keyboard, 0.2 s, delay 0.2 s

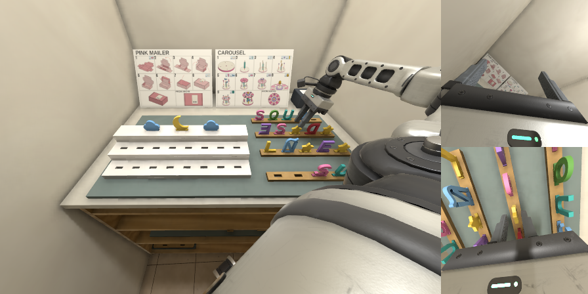R 326 345 507, -26 96 0, -1 0 100, 28. L -323 -328 196, -9 14 99, 81 -56 16, 110. Base. Head -38 44. Camera 435, 0 69 72, 100 0 0

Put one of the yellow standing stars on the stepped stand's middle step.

R> f18
